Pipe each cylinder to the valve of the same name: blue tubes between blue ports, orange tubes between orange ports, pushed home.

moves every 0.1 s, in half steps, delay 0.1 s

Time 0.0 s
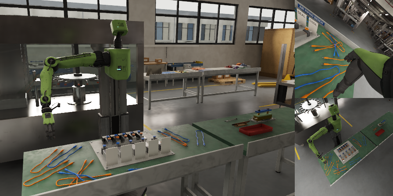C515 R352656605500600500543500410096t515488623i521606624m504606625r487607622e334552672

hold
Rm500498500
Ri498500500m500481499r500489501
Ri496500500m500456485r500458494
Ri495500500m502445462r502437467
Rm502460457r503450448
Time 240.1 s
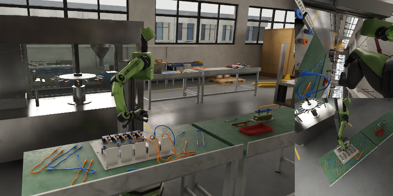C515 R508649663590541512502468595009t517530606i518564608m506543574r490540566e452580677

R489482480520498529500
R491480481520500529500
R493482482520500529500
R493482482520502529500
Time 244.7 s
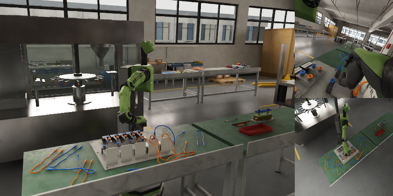C515 R494659642511587547580464548009t517530606i518564608m506543574r490540566e469592666

B487500514
B477499526
R497498503 B467499538
B457498546
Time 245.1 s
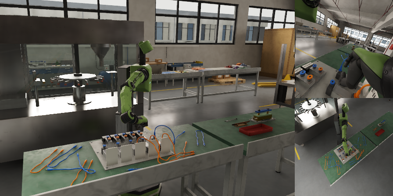C515 R496659645507587548576464554009t517530606i518564608m506543574r490540566e469592667

R499500502 B449498555
R499500502 B443497562
B439496569
B436496572
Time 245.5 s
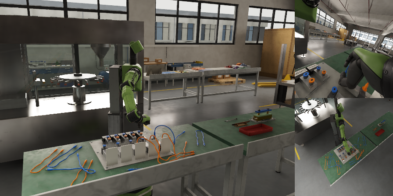C515 R500659654498587548565464567009t517530606i518564608m506543574r490540566e469592671

B433495572
R500500500500500500500 B434495572
B436495570
B439496564
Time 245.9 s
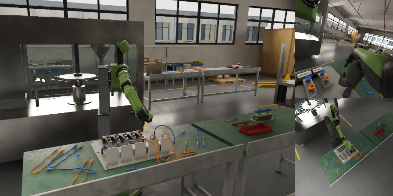C515 R502658664489587547550464579009t517530606i518564608m506543574r490540566e469592674

B444497559
R499500497 B451497553
B459498546
B468498535
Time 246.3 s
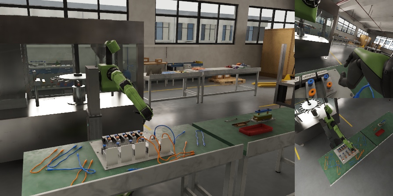C515 R501658673480587544534464587009t517530606i518564608m506543574r490540566e467592677

B478499523
R502502501 B489499511
R500502500 B495499503
B491499502
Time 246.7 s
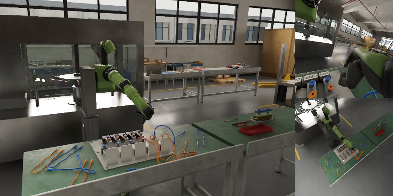C515 R500659675478587543530464588009t517530606i518564608m506543574r490540566e465592677

B481499502
B469499500
B459499497
B451500497
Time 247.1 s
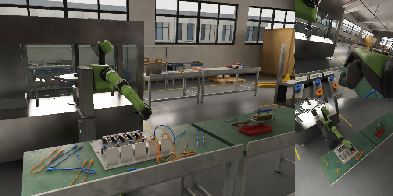C515 R493659672477587543529464589009t517530606i518564608m506543574r490540566e460592675

B445500497
B440500498
R498498499 B436500499
B434500499
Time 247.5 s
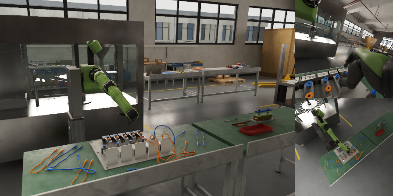C515 R467659660477587543529464589009t517530606i518564608m506543574r490540566e432592662

B434500499
B435500499
B439500499
B444501499
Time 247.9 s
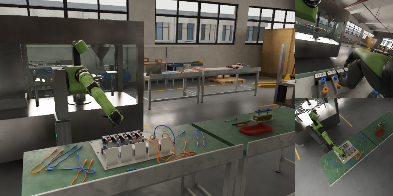C515 R444659649477587543529464589009t517530606i518564608m506543574r490540566e412592652

B451501499
B459501500
B468501501
B478501501
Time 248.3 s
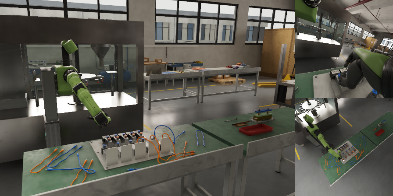C515 R424658639478587543529464589009t517530606i518564608m506543574r490540566e389592641

B488501502
hold
hold
hold
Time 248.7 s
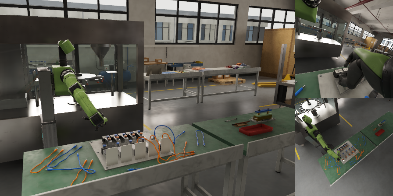C515 R422659638477587543529464589009t517530606i518564608m506543574r490540566e387592640

hold
hold
R487498490499506506500 B500500500
R478500481499510513500
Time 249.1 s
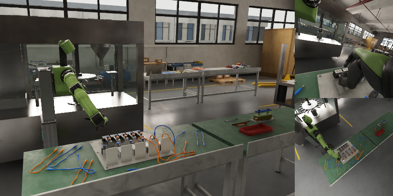C515 R421658637476587543531465588009t517530606i518564608m506543574r490540566e387593640

R466500469498516519500
R458500462497522523500
R453504459497524523500
R452508461496524520500
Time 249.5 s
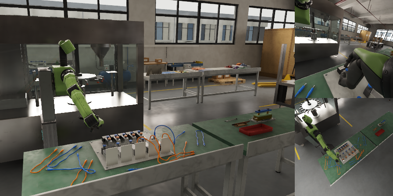C515 R413659631471584545546471584009t517530606i518564608m506543574r490540566e383595639

R455520464494526517500
R457534468492528514500
R461548469489530510500
R462556472488530508500
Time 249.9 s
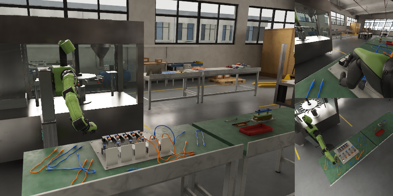C515 R403664623470583547566482573009t517530606i518564608m506543574r490540566e376599637

R467562472487530505500
R470564474484530502500
R470566474484528502500
R470566474483528503500
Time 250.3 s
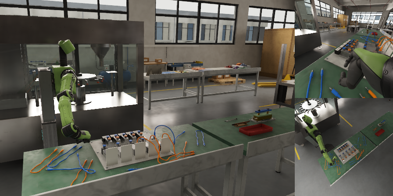C515 R395680616479587544583492555009t517530606i518564608m506543574r490540566e365605636

R474560475484526502500
R477550477485522500500
R483538484488516501500
R489526491492510503500
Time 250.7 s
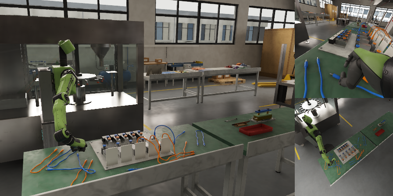C515 R391691612484591539591498542009t517530606i518564608m506543574r490540566e359609636

R494514495496506500500
R499504497498502499500
hold
hold
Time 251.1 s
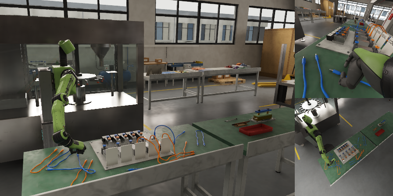C515 R390693611485592537592499539009t517530606i518564608m506543574r490540566e358610636

R494514513502502501500
R490528522
R490530522502502501500
R494526517498502499500
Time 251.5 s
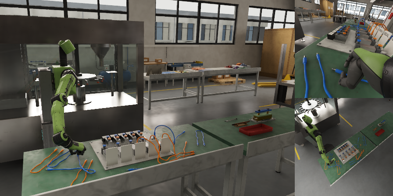C515 R388698614485591538593499537009t517530606i518564608m506543574r490540566e356611636

R498522510496502498500
R498518504496502500500
R500512500496502500500
R500508500
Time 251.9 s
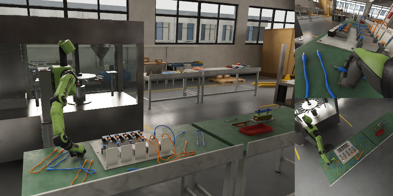C515 R388702616486592536593500536009t517530606i518564608m506543574r490540566e354611636

R500504500498500499500
R500502500
hold
hold
Rt500505500i501495500
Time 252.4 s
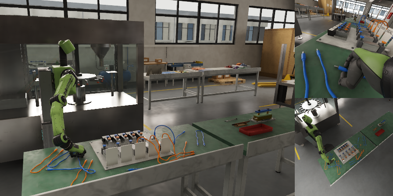C515 R388702615486593535593500536009t518530606i518564608m506543574r490540566e354611636

hold
Ri500495500
Ri500495500
Ri500495500
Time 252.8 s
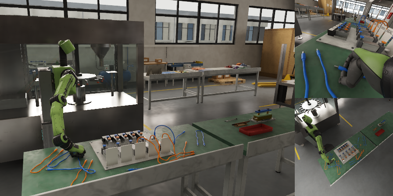C515 R388702615486593535593500536003t518533606i518559608m506543574r490540566e354611636

Ri501495500
Rt501509495i502490494m500500499r500500499
Rt502520487i504482486m500500497r500500497
Rt504527480i506476479
